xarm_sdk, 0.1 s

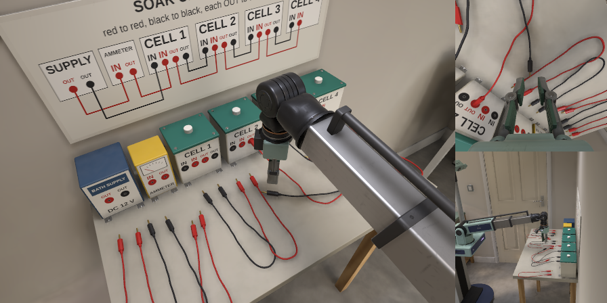R 793 29 95, 0 0 -100, -80 61 0, 25. Base. Camera 441 306 629, 64 -29 -72, -47 -88 -6
arm.set_servo_cartesian([792.7, 29.3, 95.1, 179.9, 0.1, -127.3])
arm.set_gripper_position(218)
base.move(0.0, 0.0, 0.0)

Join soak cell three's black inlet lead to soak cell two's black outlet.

arm.set_servo_cartesian([791.9, 25.3, 66.1, 179.9, 0.1, -128.8])
arm.set_gripper_position(191)
